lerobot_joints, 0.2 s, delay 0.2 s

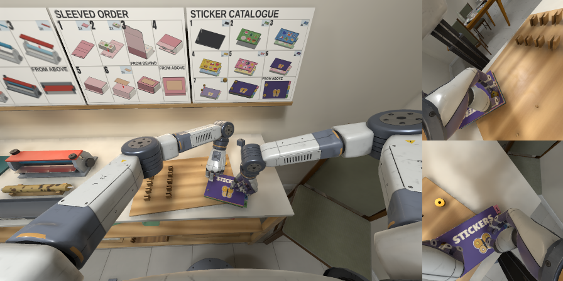R joints 91 40 -118 121 75 -69 166, 405 -118 50, -7 56 -83, 11 -82 -56, 13, tips 15 33 124, 23 60 126, 6 61 126, -10 40 66, -21 39 59. L joints 71 -5 -90 51 99 -110 -140, 475 -22 46, -4 1 -100, 95 -32 -4, 11, tips 16 -34 124, 24 -59 125, 6 -62 125, -10 -43 56, -22 -42 51. Torso joints 729. Base. Head -3 45. Camera 130 -3 622, 70 -3 -71, -4 -100 0
{"right_j1.pos": 90.8, "right_j2.pos": 40.2, "right_j3.pos": -118.1, "right_j4.pos": 120.7, "right_j5.pos": 74.9, "right_j6.pos": -68.7, "right_j7.pos": 166.2, "right_grip.pos": 13, "right_thumb_x.pos": 15.2, "right_thumb_y.pos": 32.8, "right_thumb_z.pos": 124.2, "right_index_x.pos": 23.4, "right_index_y.pos": 60.4, "right_index_z.pos": 125.7, "right_middle_x.pos": 6.2, "right_middle_y.pos": 60.7, "right_middle_z.pos": 125.6, "right_ring_x.pos": -9.7, "right_ring_y.pos": 40.1, "right_ring_z.pos": 65.9, "right_little_x.pos": -21.4, "right_little_y.pos": 38.9, "right_little_z.pos": 59.4, "left_j1.pos": 71.3, "left_j2.pos": -4.5, "left_j3.pos": -90.3, "left_j4.pos": 50.8, "left_j5.pos": 99.1, "left_j6.pos": -110.3, "left_j7.pos": -139.8, "left_grip.pos": 11, "left_thumb_x.pos": 15.9, "left_thumb_y.pos": -34.3, "left_thumb_z.pos": 123.8, "left_index_x.pos": 24.0, "left_index_y.pos": -58.6, "left_index_z.pos": 124.6, "left_middle_x.pos": 5.6, "left_middle_y.pos": -61.7, "left_middle_z.pos": 125.2, "left_ring_x.pos": -9.7, "left_ring_y.pos": -43.4, "left_ring_z.pos": 55.8, "left_little_x.pos": -21.9, "left_little_y.pos": -42.0, "left_little_z.pos": 50.8, "t1.pos": 728.8, "forward.pos": 0.0, "left.pos": 0.0, "turn_left.pos": 0.0, "pan.pos": -2.5, "tilt.pos": 45.5}

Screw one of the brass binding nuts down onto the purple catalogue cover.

{"right_j1.pos": 90.1, "right_j2.pos": 40.3, "right_j3.pos": -118.4, "right_j4.pos": 120.2, "right_j5.pos": 74.5, "right_j6.pos": -67.7, "right_j7.pos": 165.7, "right_grip.pos": 21, "right_thumb_x.pos": 15.2, "right_thumb_y.pos": 33.0, "right_thumb_z.pos": 124.2, "right_index_x.pos": 23.9, "right_index_y.pos": 65.2, "right_index_z.pos": 127.0, "right_middle_x.pos": 6.4, "right_middle_y.pos": 70.3, "right_middle_z.pos": 127.9, "right_ring_x.pos": -9.8, "right_ring_y.pos": 40.1, "right_ring_z.pos": 66.1, "right_little_x.pos": -21.2, "right_little_y.pos": 38.9, "right_little_z.pos": 59.5, "left_j1.pos": 70.9, "left_j2.pos": -4.1, "left_j3.pos": -89.2, "left_j4.pos": 50.6, "left_j5.pos": 99.9, "left_j6.pos": -109.6, "left_j7.pos": -137.0, "left_grip.pos": 21, "left_thumb_x.pos": 15.8, "left_thumb_y.pos": -28.5, "left_thumb_z.pos": 124.2, "left_index_x.pos": 24.1, "left_index_y.pos": -64.3, "left_index_z.pos": 124.7, "left_middle_x.pos": 5.6, "left_middle_y.pos": -67.4, "left_middle_z.pos": 125.0, "left_ring_x.pos": -9.8, "left_ring_y.pos": -43.0, "left_ring_z.pos": 56.7, "left_little_x.pos": -21.5, "left_little_y.pos": -42.1, "left_little_z.pos": 51.0, "t1.pos": 728.4, "forward.pos": 0.1, "left.pos": 0.1, "turn_left.pos": 0.0, "pan.pos": -2.5, "tilt.pos": 45.5}
